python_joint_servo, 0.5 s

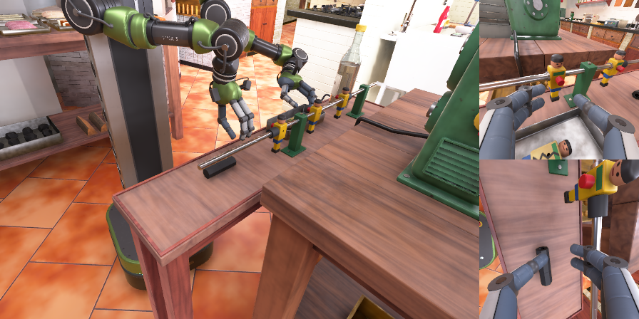R joints -42 17 75 9 -102 31, 476 125 103, 43 12 -90, 88 17 44, 33, tips 0 -26 145, 12 25 146, -12 25 146. L joints 64 1 70 64 -112 -15, 424 419 113, 91 -24 -34, -26 -97 0, 43, tips 0 31 145, 12 -29 147, -12 -29 147. Torso joints 830. Base. Camera 983 -238 466, -65 48 -58, 55 83 6
right.servo_j([-0.738, 0.296, 1.303, 0.156, -1.783, 0.549])
right.gripper.move(0.033)
right.move_thumb(0.000, -0.026, 0.145)
right.move_index(0.012, 0.025, 0.146)
right.move_middle(-0.012, 0.025, 0.146)
left.servo_j([1.110, 0.019, 1.224, 1.117, -1.956, -0.260])
left.gripper.move(0.043)
left.move_thumb(0.000, 0.031, 0.145)
left.move_index(0.012, -0.029, 0.147)
left.move_middle(-0.012, -0.029, 0.147)
torso.move(0.830)
base.move(0.000, 0.000, 0.000)

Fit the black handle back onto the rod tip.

right.servo_j([-0.641, 0.259, 1.242, 0.181, -1.779, 0.480])
right.gripper.move(0.034)
right.move_index(0.012, 0.024, 0.146)
right.move_middle(-0.012, 0.025, 0.147)
left.servo_j([1.111, 0.020, 1.223, 1.117, -1.956, -0.261])
left.move_thumb(0.000, 0.032, 0.145)
left.move_index(0.012, -0.030, 0.146)
